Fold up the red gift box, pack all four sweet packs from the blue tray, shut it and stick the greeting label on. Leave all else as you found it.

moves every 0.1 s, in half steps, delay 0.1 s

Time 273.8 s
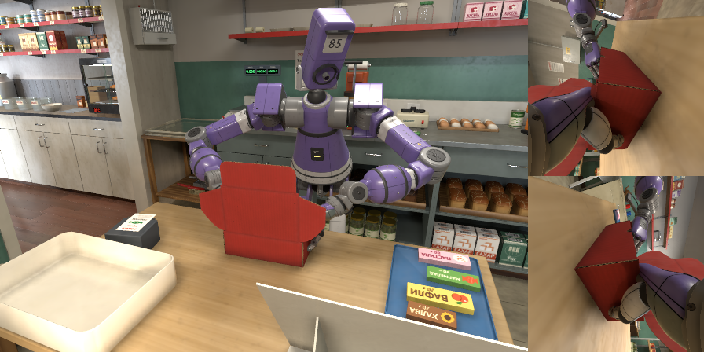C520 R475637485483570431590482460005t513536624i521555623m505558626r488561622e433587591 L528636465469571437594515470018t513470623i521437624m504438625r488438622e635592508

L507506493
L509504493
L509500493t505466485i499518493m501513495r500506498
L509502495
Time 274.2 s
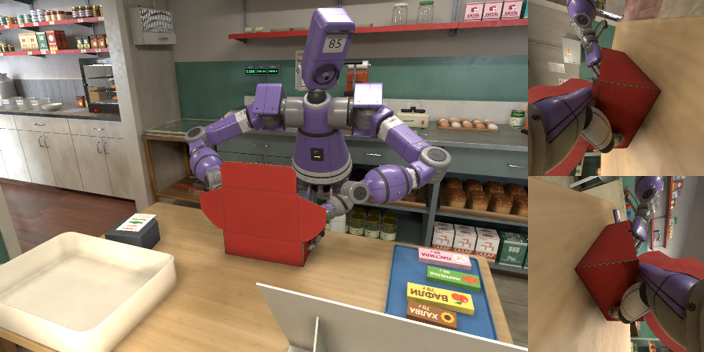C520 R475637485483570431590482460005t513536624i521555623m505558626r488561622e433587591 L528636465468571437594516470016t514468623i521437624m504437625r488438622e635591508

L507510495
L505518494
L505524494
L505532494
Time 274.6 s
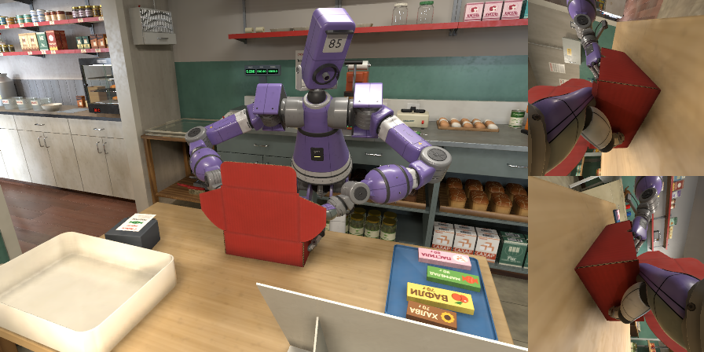C520 R475637485483570431590482460005t513536624i521555623m505558626r488561622e433587591 L528636465468571437594516470013t514468623i521439624m505439625r487439622e635592509

L505538494
L504540496
L504540496
Lt506467485i499512495m500509496r501504499
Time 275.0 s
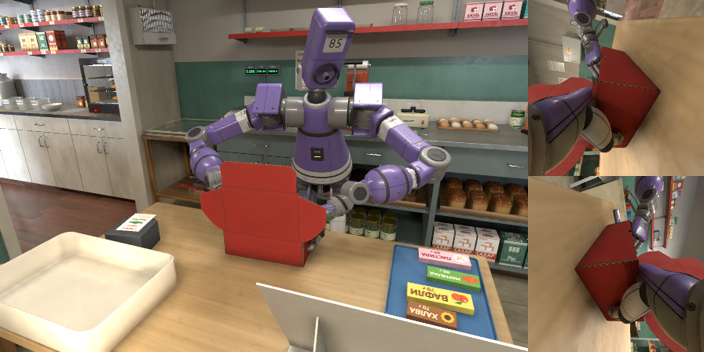C520 R475637485483570431590482460005t513536624i521555623m505558626r488561622e433587591 L528637465469572438594516471010t512467623i521443622m505442624r487441621e635592508

hold
hold
Lr500504498
hold
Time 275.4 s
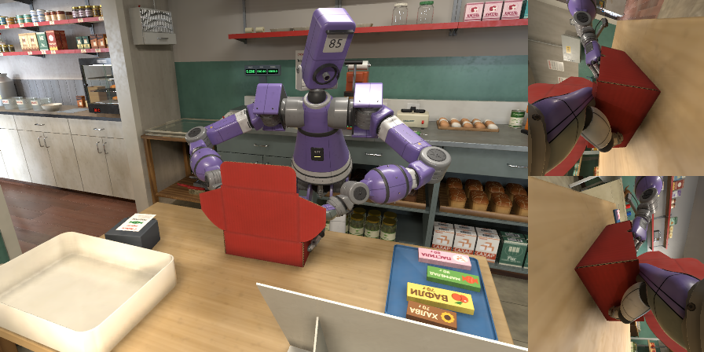C520 R475637485483570431590482460005t514536624i521555623m505558626r488561622e433587591 L529637465469572438595516471009t512467623i521444622m505442624r488441621e635592508

hold
hold
hold
L504532496t505475490i500508497m500506497r500503499
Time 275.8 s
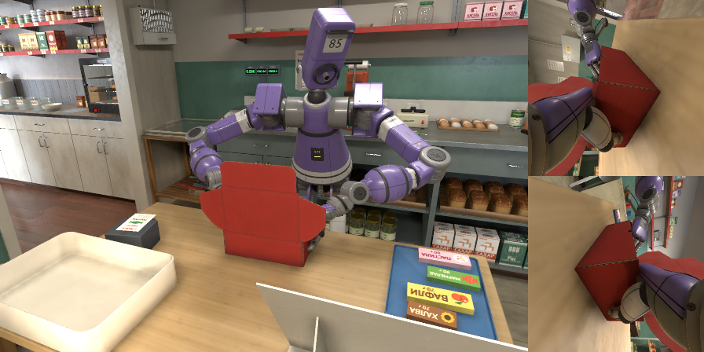C520 R475637485483570431590483460005t514536624i521555623m505558626r488561622e433587591 L529637465469572438595515471008t512467623i521444622m505443624r487441621e635592508

L502526496t502491497i500503499m500502499r500501500
L502520496t500501500i500499500m500499500r500499500
L502516496t500501500i500499500m500499500r500499500
L500518496t500501500i500498500m500498500r500498500
L500520496t500501500i500499500m500498500r500497500
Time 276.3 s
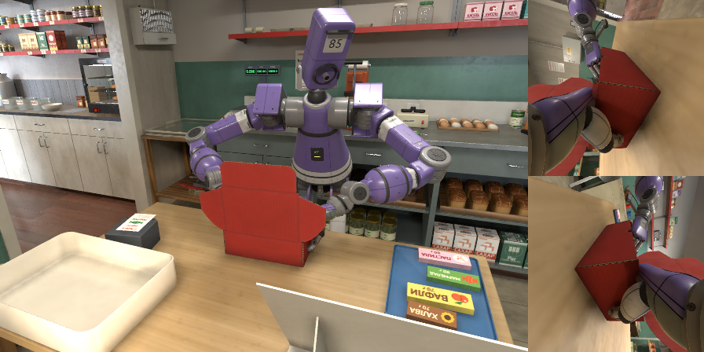C520 R475637485483570431590483460005t514536624i521555623m505558626r488561622e433587592 L528636465468571438594516470014t512470623i521441623m505441625r487440621e635591508

L500526496t500504500i500494500m500493500r500492500
L498530496t502504500i500490501m500491500
L496534498t503504501i500489502m500494501r500495500
L494538499t503502501i500490502r500498500
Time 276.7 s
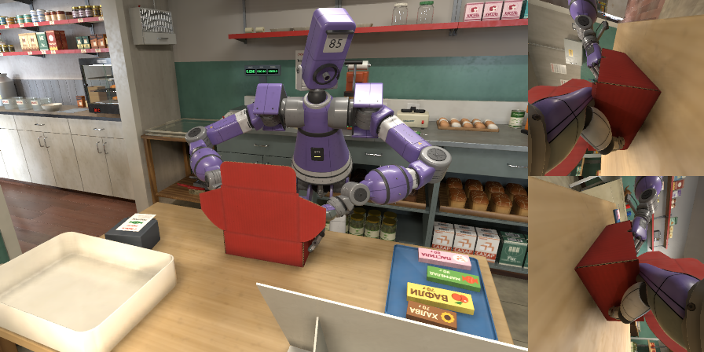C520 R475637485483570431590483460005t514536624i521555623m505558626r488561622e433587591 L527637465466571438593518469028t513475623i521432624m505432625r487432621e634591508

Lt502500501i500496501
Lt501498500i500501500m499500500
Lt501493499i500504500m499501500r500503500
Lt501488498i500505499m500502499
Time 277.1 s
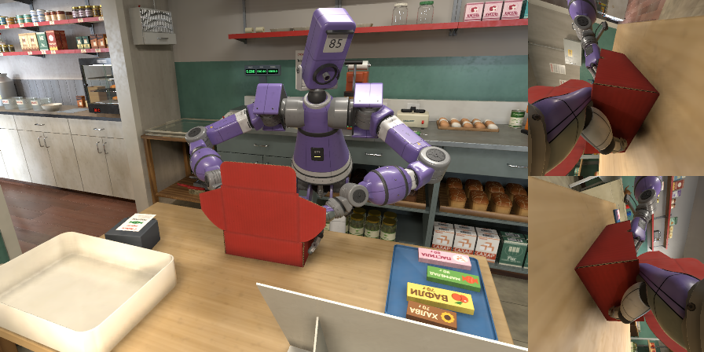C520 R475637485483570431590483460005t514536624i521555623m505558626r488561622e433587591 L527638466466571439593517469033t515478625i521427625m504432625r487431621e634591508

Lt501485497i500506499m500503499
L501526494t503474492i500511497m500506498
L501522494t504463485i499516495m500509497
L501518494t504463484
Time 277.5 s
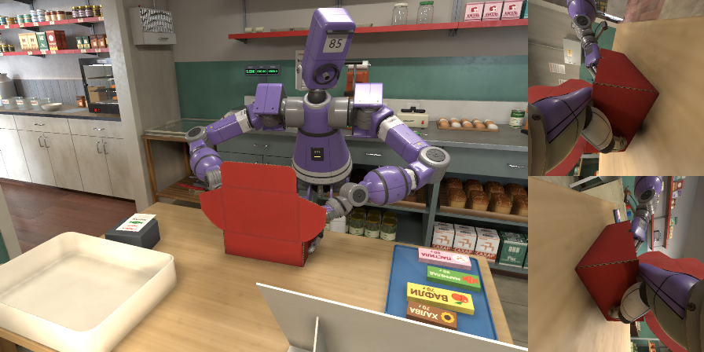C520 R475637485483570431590482460005t514536624i521555623m505558626r488561622e433587591 L527638466467572438594516469021t515474624i521438623m504437624r487434621e634592508

L500516496t504463484i500511497m500507498r500503500
L500512496t504463484
L502508496i500511496
L503506494m501506498
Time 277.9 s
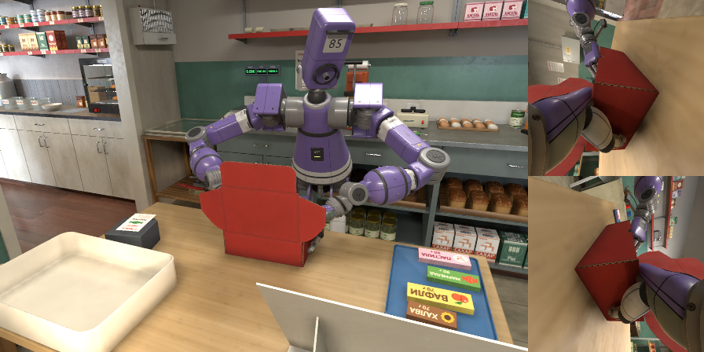C520 R475637485483570431590482460005t514536624i521555623m505558626r488561622e433587592 L528637465469571437594515471016t515471624i521440623m504440623r487437621e634593509

L503502494
L503500494i499512495
L503496494t503466484m500507497
L502494496
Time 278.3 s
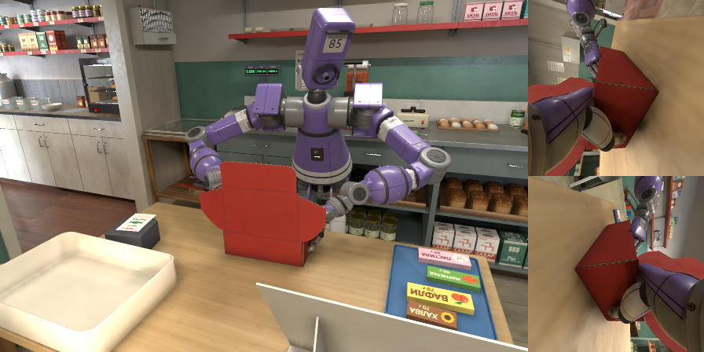C520 R475637485483570431590482460005t514536624i521555623m505558626r488561622e433587592 L528637465469571437594515471014t516468624i521440623m505439624r487437621e635592509

L502494498t503466485i499515495m500511496r500503500
L496506502m500510496r500505500
L496514500
L496520500t502469485i500511495m500510496r501505498
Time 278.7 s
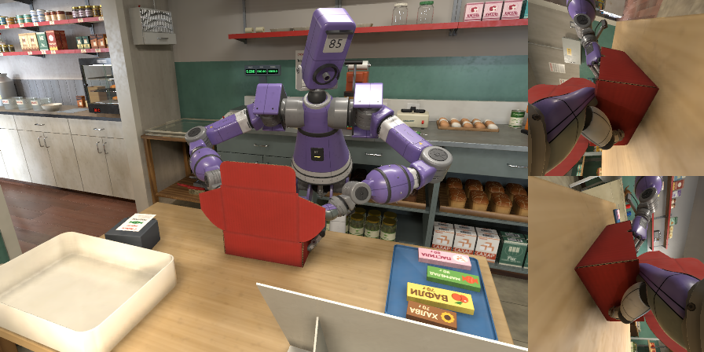C520 R474637485483570431590483460005t514536624i521555623m505557626r488561622e433586592 L529636464467570436594516470004t516464623i520445622m504443623r487440622e636591509

L498528500r501505498
L498534500m501509496
L498540500t504467483i499509496m501507497
L498540500
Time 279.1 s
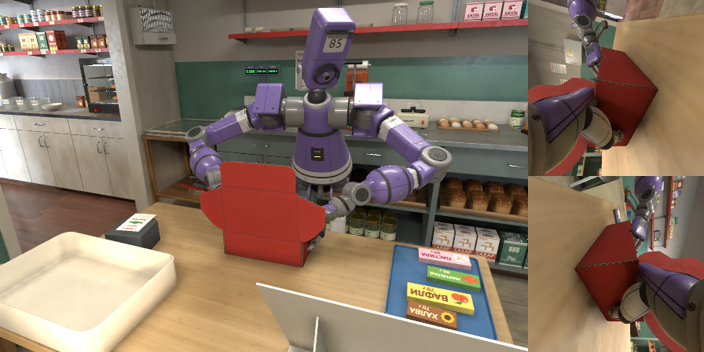C520 R474637485483570431590483460005t514536624i521555623m505557626r488561622e433586591 L529636465467570437594517470004t515464623i521446622m504443623r488441621e635591509

hold
hold
Lt506467484
Lt505470486i500508497m501506497
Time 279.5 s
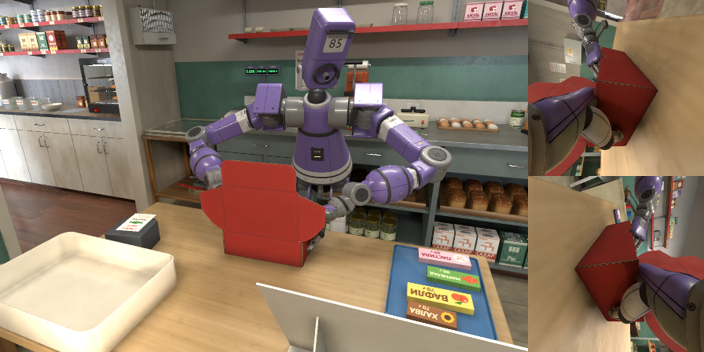C520 R474637485483570431590483460005t513536624i521555623m505557626r488561622e433586591 L529637465467571437594517470004t514464623i520446622m504443624r488441621e635591508

L500540498492504497500t505474489i500505498m501505498r500503499
L502540496491504493500t504477491i500504499m500504499
L505540494489504491500t504480492i500503499m500503498
L509538495489504491500t504482494i500502500m500503499r501502499
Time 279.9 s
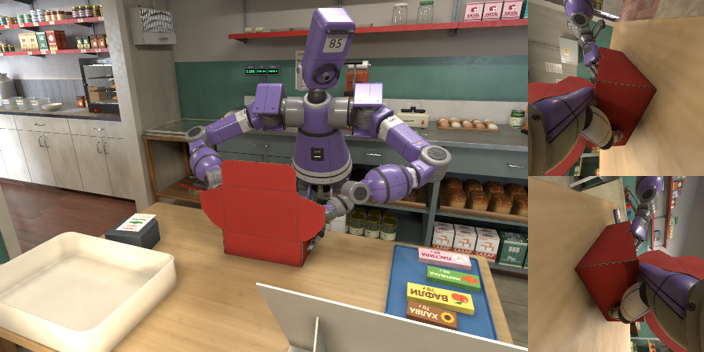C520 R474637485483570431590483460005t514536624i521555623m505557626r488561622e433586591 L529637465470571437594511469004t513463623i520444623m504442624r487440621e635590508

L509538493487504489500t504484494i500502499
L509538493489502491500t503485495m500503499
L505538494492502501500t503487496i500503499r500502500
L500534496495500512500r500501500
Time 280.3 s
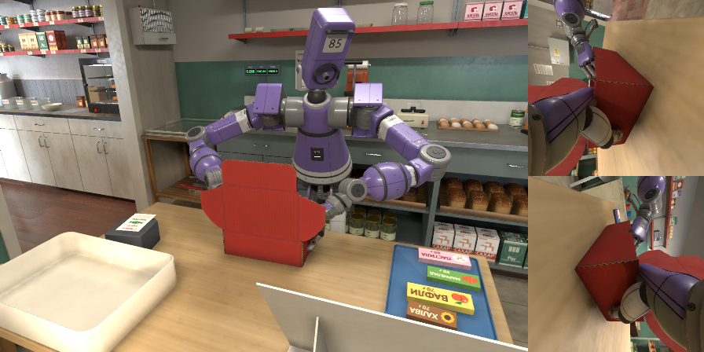C520 R474637485483570431590483460005t513536624i521555623m505557626r488561622e433586591 L529637465473572436594506468005t513462623i520442623m504441624r488440621e634589507

L498534498498500518500i500503499
L496532498498502518500r500502499
L496532498495502514500t504486495
hold
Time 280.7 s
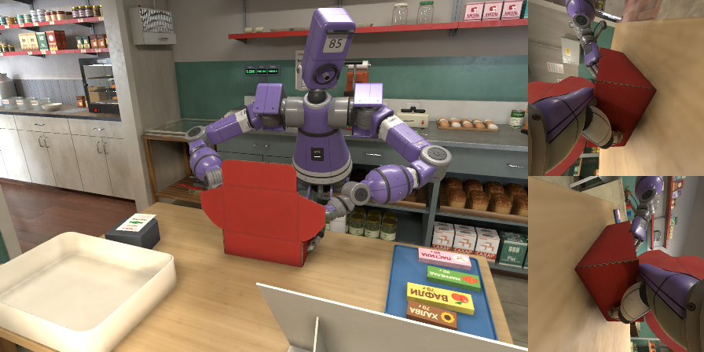C520 R474637485483570431590483460005t513536624i521555623m505557626r488561622e433586591 L529637465467571438594517470006t513465624i520444623m504443624r488440621e635591508

hold
R498530498t502513496i500498499m500495498r500497499 L498530496t503488496m500501499r500501500
R498528498t501505499i500499500m500498499r500499500 L498528496t501496499m500501500
Rt500499500i500501500m500501500r500501500 Lt500501500i500499500m500499500r500499500
R498524498t500499500i500502500m500502500r500502500 L500524496t500501500i500498500m500498500r500498500
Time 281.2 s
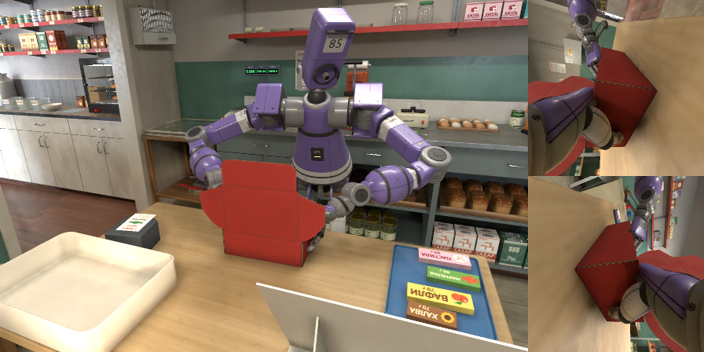C520 R474637485483570431590482460007t513534625i521555623m505558626r487561622e433586592 L528637465467571438594517469008t512467624i520445622m504443624r488441621e635591508

R496514496493494507500t500499500i500503500m500502500r500502500 L500514496490504497500t500501500i500497500m500497500r500497500
R494502495495492512500t500499499i500503500m500503500r500503500 L501500494489504493500i500497500m500497500r500497500
R495490493497492514500t501495500i500506501m500507500r500505500 L499490494489502493500t501505500i500493501m500493501r500494500
R496478496499492512500t501489500i500513502m500512500r500510500 L498478496491502491500t502512500i500485502m500487501r500489500
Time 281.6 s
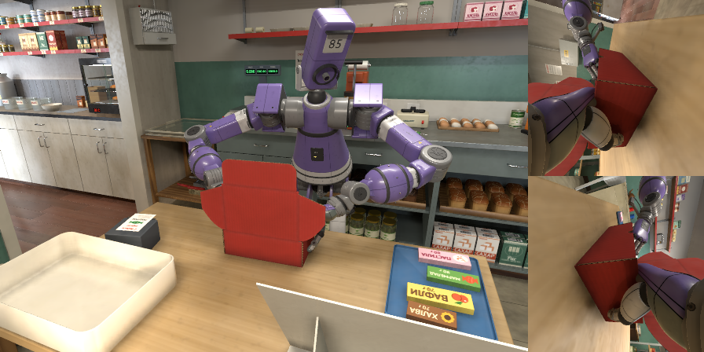C520 R474636484482569430593488464014t513532624i521560624m505562626r487565622e432584591 L528636464469571436594511467015t512469624i520440623m504438624r488436621e635590507

R501460506508494505500t501489500i500513501m500511499 L501460506501502490500t502516500i500480502m500484501r500485500
R507444517518496500500t501493500i500509501 L507446515513502491500t501518501i500478502m500483501r500484500
R508432523524498496500i500503501r500502499 L508438521521502490500t501516500i500483501m500484500r500485500
R508428527527500492500i500501500 L512432525525500488500i500491500r500490500
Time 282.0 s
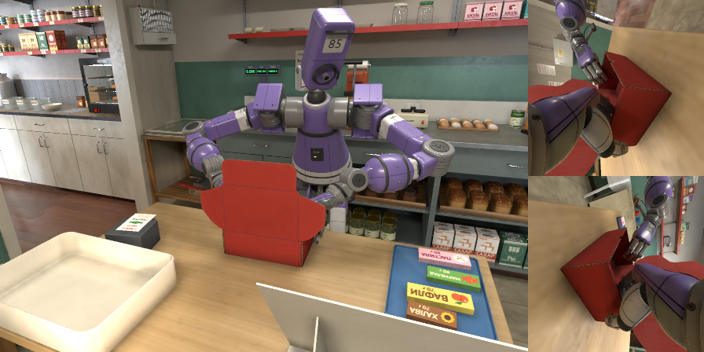C520 R475625487483576438594493466036t515521625i521573625m505573625r487573622e430579590 L530626467474577442594507467059t514490625i521414626m504417625r487417621e635581504

R499428538529506489500m499500500 L524430524529492491500i500498500
R485434551527516486500 L540436520531480493500r500498500
R464444563524532484500 L559454509530466499500e537462515
R447456572520542482500 L572472503528454503500
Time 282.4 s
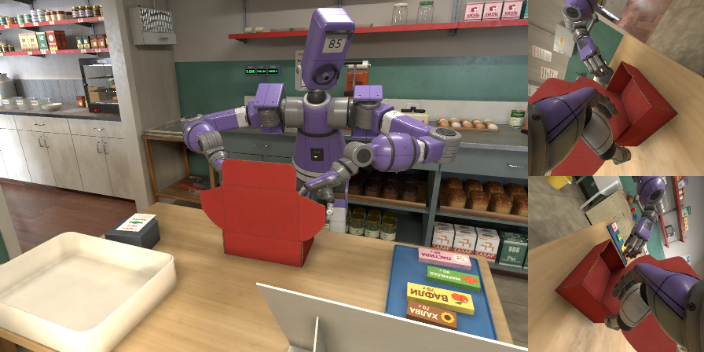C520 R471611498485588456588492453037t515521625i521573625m504573625r487573621e429569597 L538613472484589457598509482068t515495624i521412626m504412625r487412621e641572505

R441464573518546482500 L578480499526448504500
R441466573518548482500 L579482495524446504500
R441464573518548482500 L579484493524446504500
R439464575518548484500e526444585 L581484495524446504500
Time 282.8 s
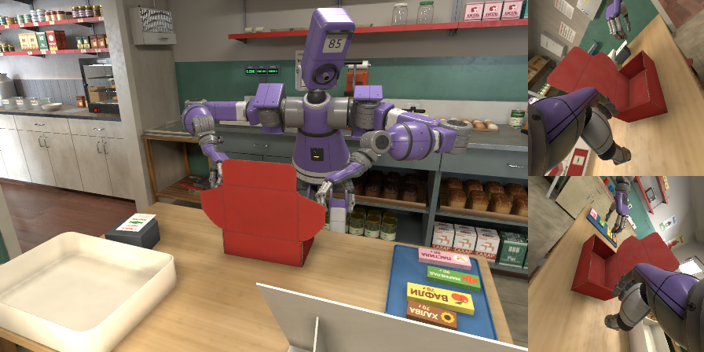C520 R458603515485595473564489424037t515521625i521573625m504573625r487573621e431555616 L556609471496595470596512524068t515495624i521412626m504412625r487412621e652569513

R439466575516546483500 L581484495524446504500
R437464575516548481500 L581484495524446504500
R439466573518548482500 L579484495524448504500
R439466571518546484500 L579484495524448504500
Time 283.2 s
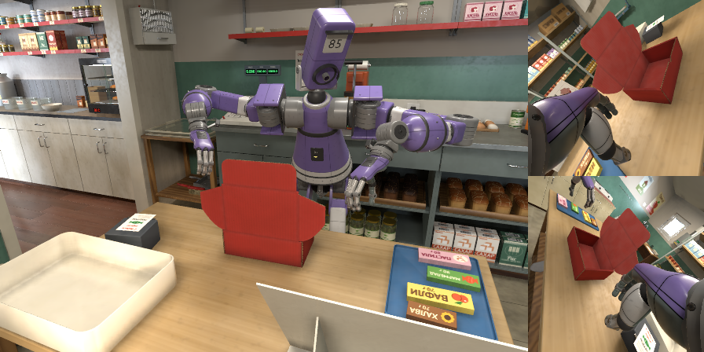C520 R445595532491599489532493405037t515521625i521573625m504573625r487573621e439544633 L574605471501599487579507561068t515495624i521412626m504412625r487411621e661565523

R444470563515540485500 L573486495522452504500
R455476554513532489500 L561488495518460502500
R475486530509518495500 L534494497510478501500
R491496509502506498500 L512498497
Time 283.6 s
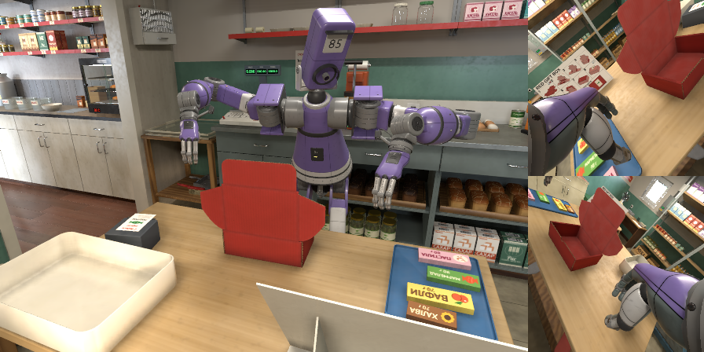C520 R436590543498600499508499400037t515521625i521573625m504573625r487573621e445539640 L586602471500600500558500581068t515495624i521412626m504412625r487411621e665563529

hold
hold
hold
hold
L500500502
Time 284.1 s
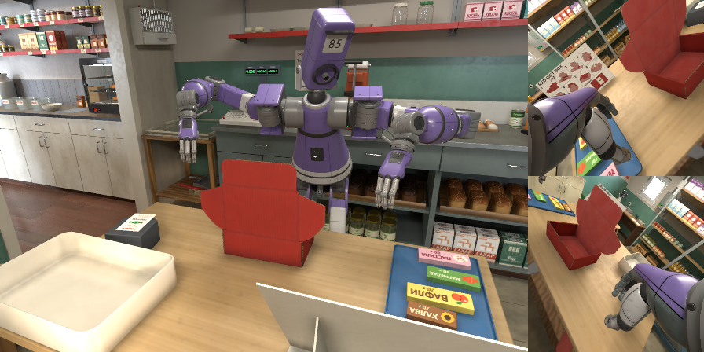C520 R436590543498600499508499400037t515521625i521573625m504573625r487573621e445539641 L586603471500600500558500581068t515495624i521412626m504412625r487411621e665563529

R502500502
L500500502
hold
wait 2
B503502499
